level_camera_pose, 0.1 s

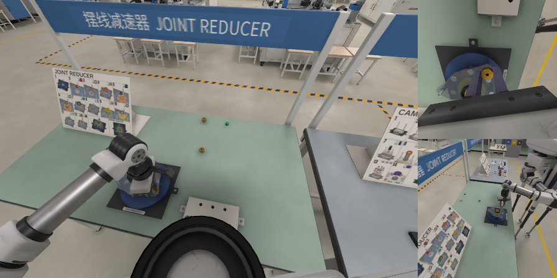R -192 527 235, -1 100 0, 7 0 -100, 25. Base. Head -9 49. Camera 1417, 0 75 66, 100 0 0
R452632309499600500507500400025 B500500500 E500500

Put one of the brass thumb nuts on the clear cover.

R452632309499600500507500400000
